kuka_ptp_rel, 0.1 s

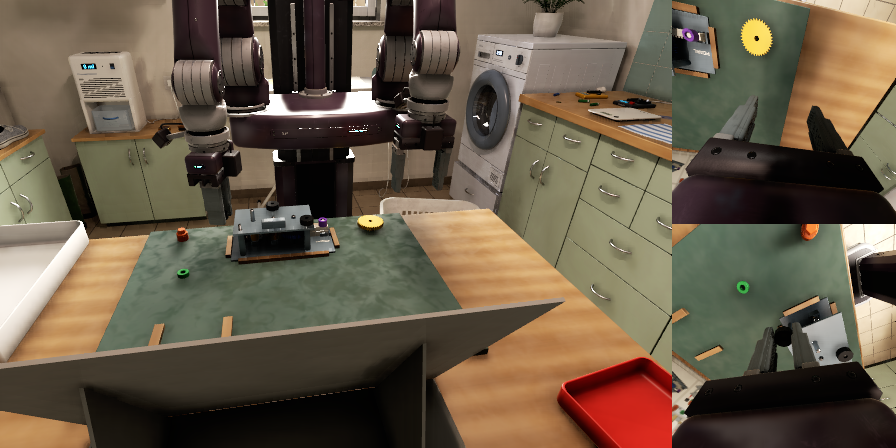R joints 8 13 32 111 1 23 -84, 372 -230 109, 0 1 -100, -96 26 0, 24. L joints -9 12 26 112 2 31 7, 381 133 147, 0 -2 -100, 1 100 -2, 70. Torso joints 783. Base. Camera 1026 -135 444, -86 15 -49, 17 99 1

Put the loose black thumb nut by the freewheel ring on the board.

R: PTP_REL {A1 1.33, A2 1.14, A3 0.10, A4 -0.87, A5 -0.37, A6 -0.02, A7 10.32}
R: GRIP(14.5)
